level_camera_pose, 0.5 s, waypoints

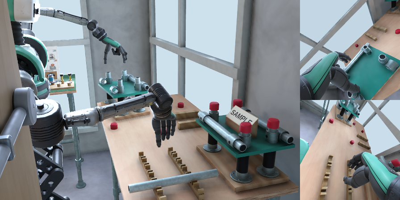R 21 448 903, 0 100 0, 12 0 99, 35, tips 15 22 125, 21 72 126, 4 72 126, -12 72 122, -28 75 110. L -200 283 1548, 0 100 1, -99 0 -14, 87, tips 15 4 124, 24 -98 125, 6 -98 125, -10 -41 66, -21 -39 59. Base. Camera 566, -1 32 95, 100 3 0
R505612476500600500512500599035t500500500i500500500m500500500r500500500l500500500 L450571637500600501401500486087t500500500i500500500m500500500r500500500l500500500 B500500500

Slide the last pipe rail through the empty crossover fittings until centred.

R515621445500600500474500597035i500501500m500501500 L450571637500600501401500486088t500501501
